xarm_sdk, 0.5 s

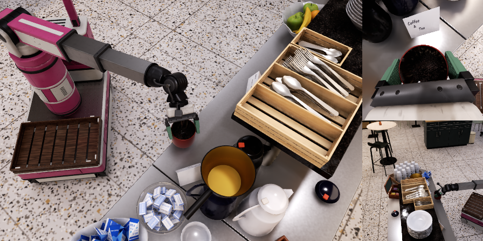R 622 751 83, 69 10 -72, 14 -99 -1, 91. Camera 1108 695 950, -53 5 -85, 10 99 0
arm.set_servo_cartesian([622.1, 751.3, 82.8, -179.5, -43.9, 7.4])
arm.set_gripper_position(827)

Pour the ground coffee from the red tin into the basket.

arm.set_servo_cartesian([665.2, 749.7, 186.3, -170.1, -34.1, -9.0])
arm.set_gripper_position(736)
